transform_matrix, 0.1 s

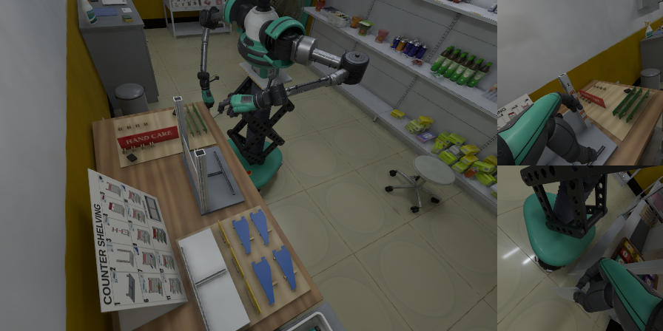R 206 -315 589, 8 -34 -94, -13 93 -35, 0, tips 13 40 124, 17 53 122, 6 40 63, -12 52 120, -27 83 109. L 343 346 1016, 12 -40 -91, -85 43 -30, 78, tips 15 0 124, 24 -91 126, 6 -95 125, -10 -40 67, -21 -39 60. Base. Camera 699 1036 1582, -37 -55 -75, -88 47 9
right matrix: -0.989 -0.127 0.078 0.206 -0.146 0.928 -0.341 -0.315 -0.029 -0.349 -0.937 0.589; gripper: 0.000; thumb: 0.013 0.040 0.124; index: 0.017 0.053 0.122; middle: 0.006 0.040 0.063; ring: -0.012 0.052 0.120; little: -0.027 0.083 0.109
left matrix: -0.510 -0.852 0.117 0.343 -0.809 0.429 -0.402 0.346 0.292 -0.300 -0.908 1.016; gripper: 0.078; thumb: 0.015 0.000 0.124; index: 0.024 -0.091 0.126; middle: 0.006 -0.095 0.125; ring: -0.010 -0.040 0.067; little: -0.021 -0.039 0.060
base: 0.000 0.000 0.000

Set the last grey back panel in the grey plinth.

right matrix: -0.998 -0.027 0.048 0.225 -0.042 0.939 -0.342 -0.324 -0.036 -0.344 -0.938 0.627; thumb: 0.016 0.059 0.116; index: 0.019 0.040 0.116; middle: 0.006 0.040 0.064; ring: -0.012 0.050 0.119
left matrix: -0.511 -0.852 0.117 0.343 -0.809 0.429 -0.402 0.346 0.292 -0.300 -0.908 1.016; gripper: 0.058; thumb: 0.015 -0.012 0.124; index: 0.024 -0.080 0.126; middle: 0.006 -0.083 0.125; little: -0.022 -0.038 0.060
